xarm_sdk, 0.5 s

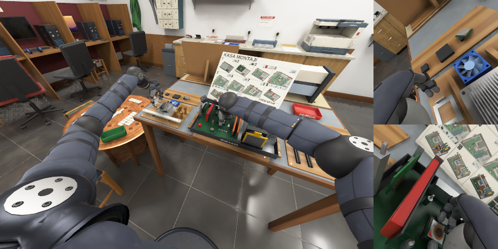R 655 87 817, 1 0 -100, 100 1 1, 19, tips 17 23 106, 17 71 107, 6 44 71, -10 40 63, -21 39 57. L 652 501 841, 0 1 -100, -100 -2 0, 60, tips 15 -9 124, 23 -84 125, 6 -85 126, -10 -40 66, -21 -39 60. Base. Camera 124 36 1262, 66 32 -68, 44 -90 0
right.set_servo_cartesian([655.5, 87.4, 817.2, 179.3, -0.2, 90.5])
right.set_gripper_position(172)
right.move_thumb(17.1, 22.9, 106.0)
right.move_index(17.1, 71.1, 107.0)
right.move_middle(6.2, 43.6, 70.9)
right.move_ring(-9.8, 40.3, 63.1)
right.move_little(-20.9, 39.5, 56.9)
left.set_servo_cartesian([651.8, 500.8, 840.6, 179.9, 0.5, -88.7])
left.set_gripper_position(535)
left.move_thumb(15.0, -9.1, 124.3)
left.move_index(23.5, -84.4, 125.3)
left.move_middle(6.3, -84.7, 125.7)
left.move_ring(-9.8, -40.4, 65.9)
left.move_little(-21.5, -38.8, 59.8)
base.move(0.0, 0.0, 0.0)

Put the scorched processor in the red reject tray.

right.set_servo_cartesian([655.6, 87.5, 824.0, 179.5, -0.2, 90.5])
right.set_gripper_position(39)
right.move_thumb(17.4, 26.1, 105.0)
right.move_index(17.7, 67.0, 106.0)
right.move_middle(6.2, 43.7, 65.0)
right.move_ring(-9.7, 40.7, 58.9)
right.move_little(-21.1, 40.0, 53.7)
left.set_servo_cartesian([652.1, 500.8, 840.3, 179.9, 0.5, -88.7])
left.set_gripper_position(533)
left.move_thumb(15.1, -8.8, 124.3)
left.move_index(23.5, -84.2, 125.3)
left.move_middle(6.3, -84.5, 125.7)
left.move_ring(-9.8, -40.4, 65.3)
left.move_little(-20.9, -38.6, 59.3)
